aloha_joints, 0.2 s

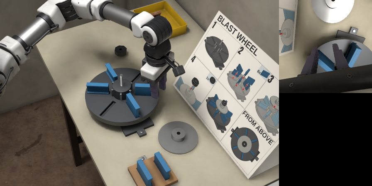R joints -29 100 78 101 78 97 -10, 705 -199 115, 3 -5 -100, -89 -45 -1, 32. Torso joints 576. Base. Camera 240 -932 1036, 32 60 -73, 88 -48 0
[-0.507, 1.750, 1.354, 1.755, 1.370, 1.690, -0.183, 0.30, 0.576, 0.000, 0.000, 0.000]

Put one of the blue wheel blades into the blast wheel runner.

[-0.380, 1.760, 1.372, 1.743, 1.358, 1.692, -0.157, 0.30, 0.576, 0.000, 0.000, 0.000]
